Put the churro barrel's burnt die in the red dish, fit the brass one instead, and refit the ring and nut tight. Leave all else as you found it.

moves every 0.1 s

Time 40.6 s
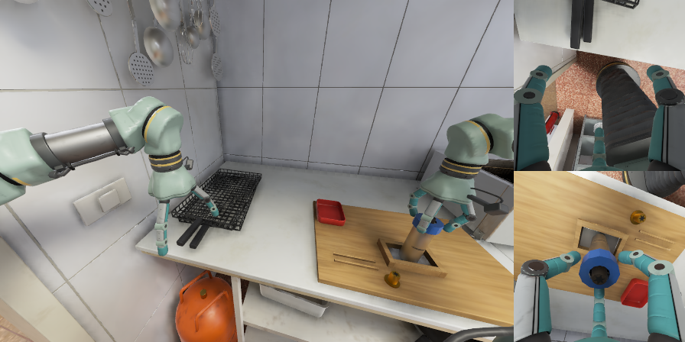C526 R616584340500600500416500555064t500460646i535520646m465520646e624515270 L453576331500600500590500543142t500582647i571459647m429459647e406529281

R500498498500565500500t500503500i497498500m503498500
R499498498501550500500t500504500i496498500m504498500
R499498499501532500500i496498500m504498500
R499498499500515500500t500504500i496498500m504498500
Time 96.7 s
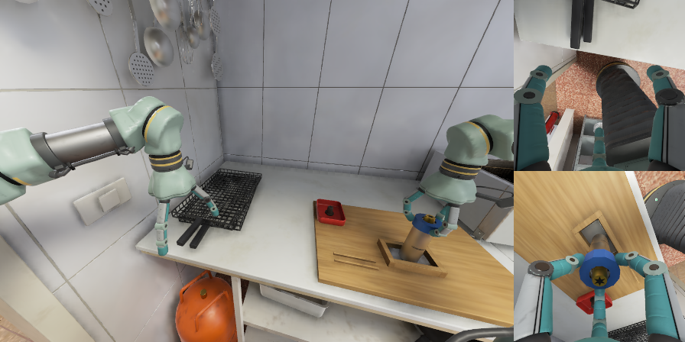C526 R616584340500600500403500477050t500468646i529517646m472517646e625516270 L453576331500600500590500543142t500582647i571459647m429459647e406529281

R499499498500568500500
R499499498500569500500
R499499498500569500500e501503503
R499499499500568500500
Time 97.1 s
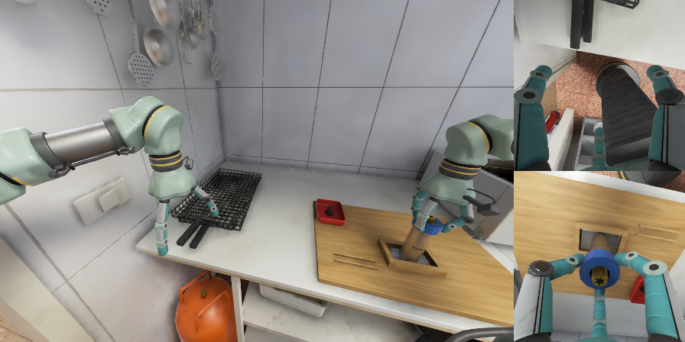C526 R616584340500600500424500565050t500467646i529516646m472517646e624516270 L453575331500600500590500543142t500582647i571459647m429459647e406529281

R499499499500566500500t500518493i478487490m522486490
R499499499501556500500t500506499i492495498m508495498
R499499499501543500500t500499500i501500500m500501500
R500499498500526500500t500498500i502501500m498501500
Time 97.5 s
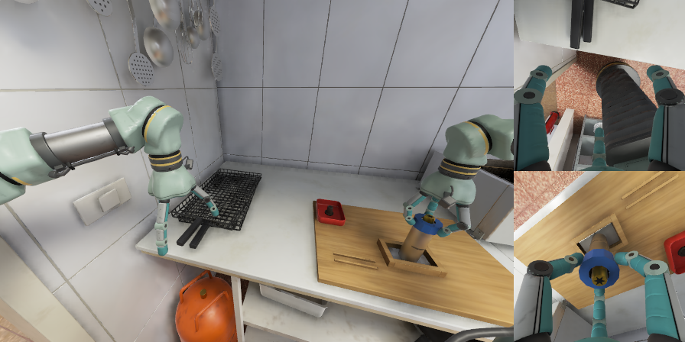C526 R616584340500600500479500598053t500465647i531517646m471517646e624516270 L453575331500600500590500543142t500582647i571459647m429459647e406529281

Rt500498500i502502500m498502500
Rt500497500i503503500m497502500
Rt500496500i504503500m495502500
Ri503502500
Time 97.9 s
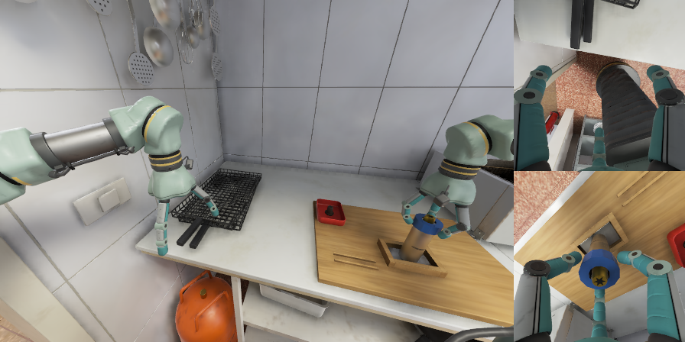C526 R616584340500600500485500599062t500461647i534519646m467520646e624516270 L453575331500600500590500543142t500582647i571459647m429459647e406529280

R499498499501498500500t500498500
R499498499501491500500
R499498499500480500500
R499499498500462500500
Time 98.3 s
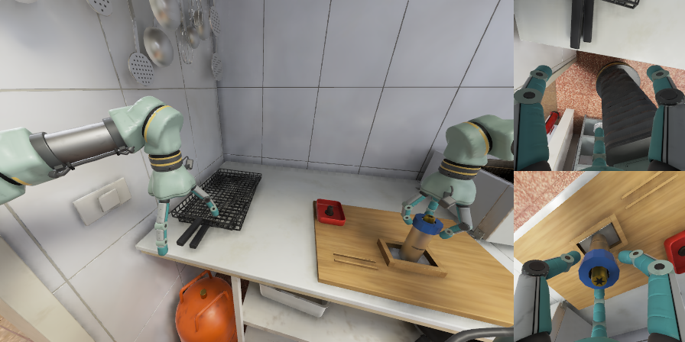C526 R616584340500600500475500597064t500460647i535520646m465520646e624516270 L453575331500600500590500543142t500582647i571459647m429459647e406529281

R500498498500447500500
R500498498500436500500
R500498498500433500500
R499499499500432500500e501503503
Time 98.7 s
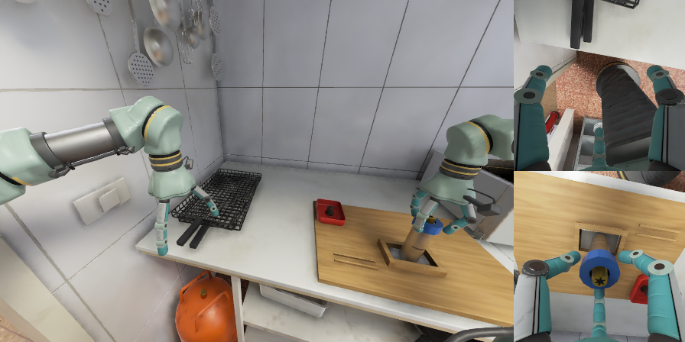C526 R616584340500600500413500549064t500460647i535520646m465520646e624515270 L453575331500600500590500543142t500582647i571459647m429459647e406529281

R499499499500432500500
R499498499500432500500
R500498498501432500500
R500498498501432500500
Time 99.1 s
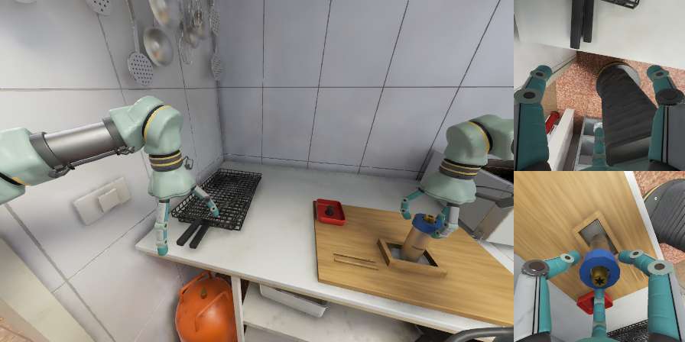C526 R616584340500600500402500478064t500460647i535520646m465520646e624516270 L453575331500600500590500543142t500582647i571459647m429459647e406529280

R500498498501431500500
R499498499500431499500e501503504
R499498499500432499500
R499498499500432500500
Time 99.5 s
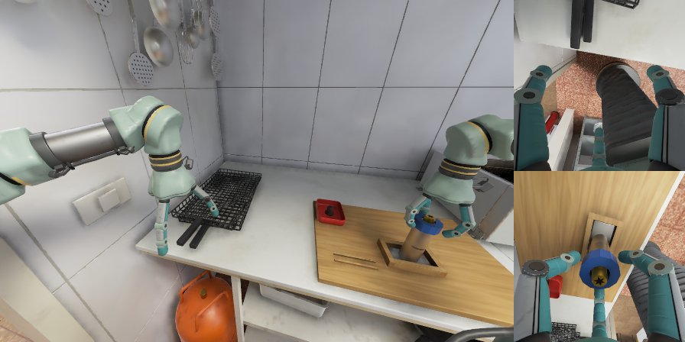C526 R616584340500600500460500408064t500460647i535520646m465520646e624516270 L453575331500600500590500543142t500582647i571459647m429459647e406529281

R500498498500432500500
R500498498500432500500
R500498498501432500500
R499498498500432500500
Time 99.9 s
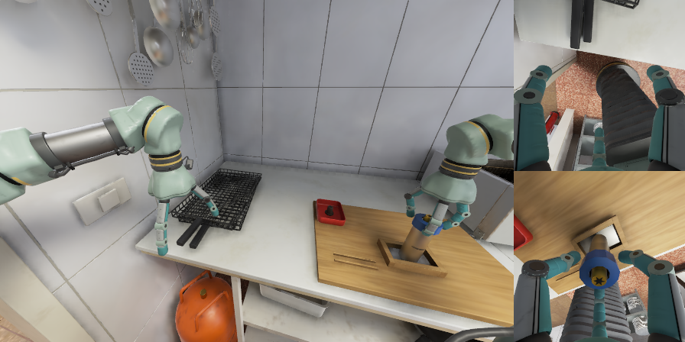C526 R616584340500600500541500409064t500460647i535520646m465520646e624516270 L453575331500600500590500543142t500582647i571459647m429459647e406529281

R499498498500432500500e501503503
R499499499500431500500
R500499499501431500500
R500498499501432500500
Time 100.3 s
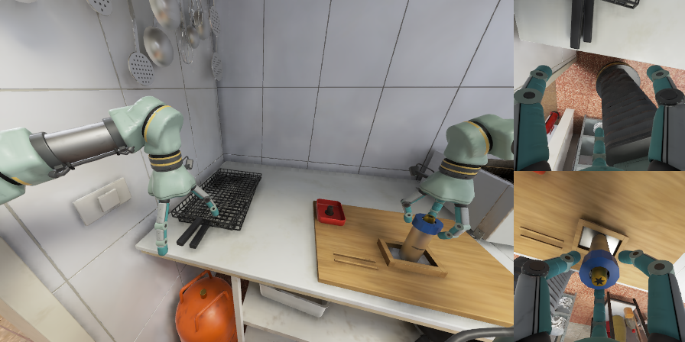C526 R616584340500600500595500469064t500460647i535520646m465520646e624516270 L453575331500600500590500543142t500582647i571459647m429459647e406529280

R500498498500432500500
R499498498500432500500
R499498498500434500500t500504500i497498500m503498500
R499498499500446500500t500505500i496498500m504498500
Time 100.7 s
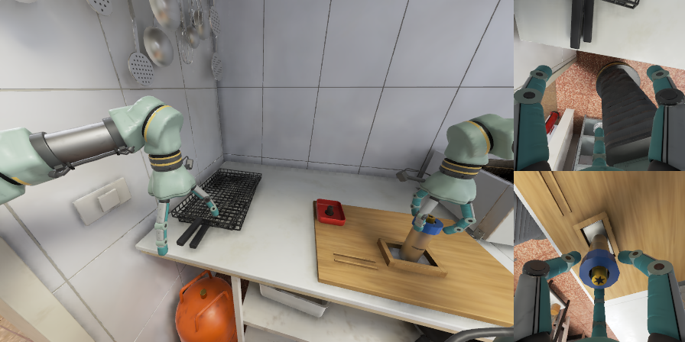C526 R616584340500600500588500548061t500462647i534519646m466519646e624515270 L453575331500600500590500543142t500582647i571459647m429459647e406529280

R500498499500461500500t500505500i496498500m504498500
R500499499500478500500t500505500i496498500m504498500
Rt500501500i496498500m504498500
R500499498t500499500i496498500m504498500
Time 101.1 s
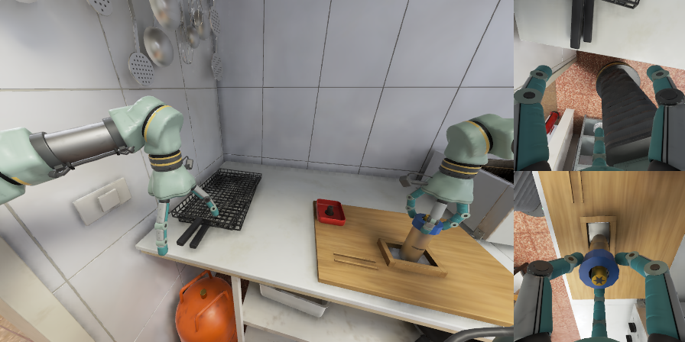C526 R616584340500600500572500570054t500465647i530517646m470518647e624515270 L453575331500600500590500543142t500582647i571459647m429459647e406529281

Rt500510497i489494496m512493496
Rt500522493i477487490m523487490
R499498498501502500500t500529488i468481482m532482482e502504502
R499498498501509500500e502504502
R500499499500519500500i469482483m530482483
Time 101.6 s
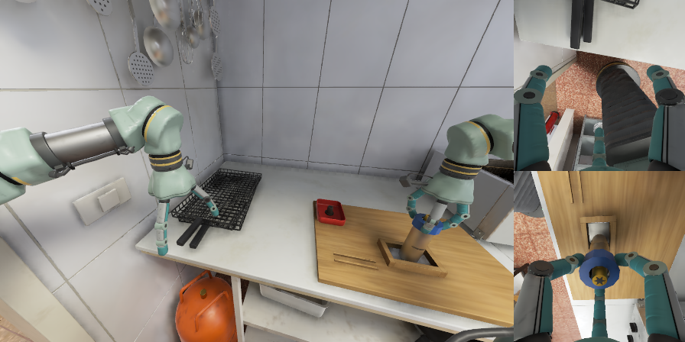C526 R616584340500600500574500567049t500467646i528516646m472517646e624516269 L453575331500600500590500543142t500582647i571459647m429459647e406529280

R500499499500537500500t500526489m530481484
R500499499500553500500m529481484
R500499499500563499500
R500499499500567500500e501503503
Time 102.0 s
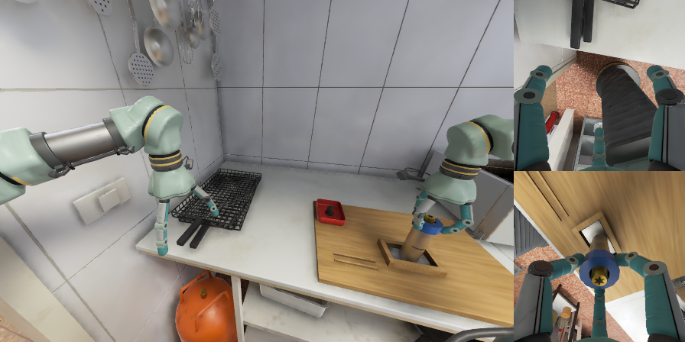C526 R616584340500600500598500518049t500467646i528517646m472517646e624516270 L453575331500600500590500543142t500582647i571459647m429459647e406529281

R500499499500568500500
R500499499500568500500
R500499499500568500500
R499499499500569500500
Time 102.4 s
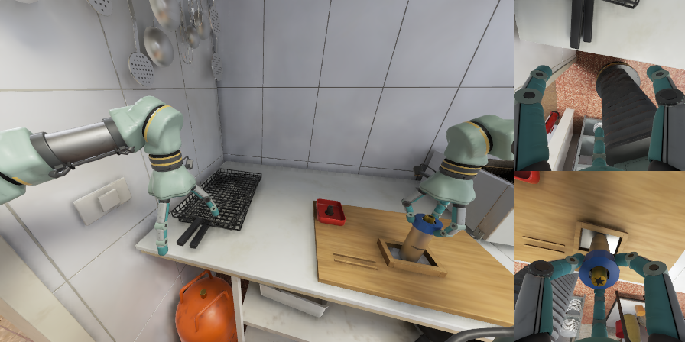C526 R616584340500600500580500440049t500467646i528517646m472517646e624516270 L453575331500600500590500543142t500582647i571459647m429459647e406529281

R499499498500569500500e501502503
R500499498500569500500
R500499499500568500500i470481484m530481484
R500499499500568500500
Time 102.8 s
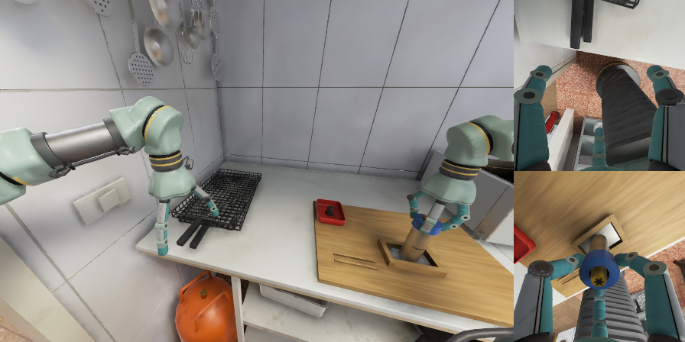C526 R616585340500600500509500400049t500468646i528517646m472517646e625516270 L453576331500600500590500543142t500582647i571459647m429459647e406529281

R499499499500568500500e500502504
R500499499500568500500
R500499499500568500500
R500499499500569500500
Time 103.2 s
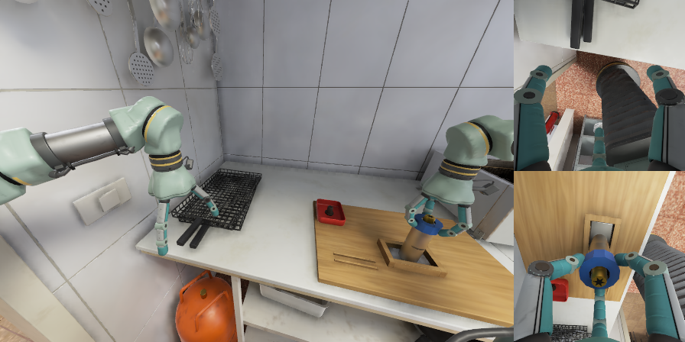C526 R616584340500600500433500426049t500468646i528517646m472517646e625516270 L453575331500600500590500543142t500582647i571459647m429459647e406529281

R499499499500569500500
R499499499500569500500e501503503
R500499499500568501500
R500499499500568501500
